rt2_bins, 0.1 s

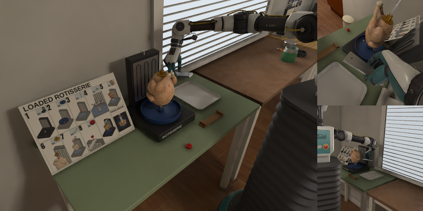R 321 -622 1011, -22 9 -97, 85 50 -14, 30, tips 15 24 124, 23 69 126, 6 69 125, -10 43 56, -22 42 51. Base. Camera 872 342 1609, -34 -73 -60, -91 41 1

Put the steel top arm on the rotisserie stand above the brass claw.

0 129 140 139 125 137 135 214 128 128 128 128 128 128 128 128 128 128 128 128 128 128 128 128 128 128
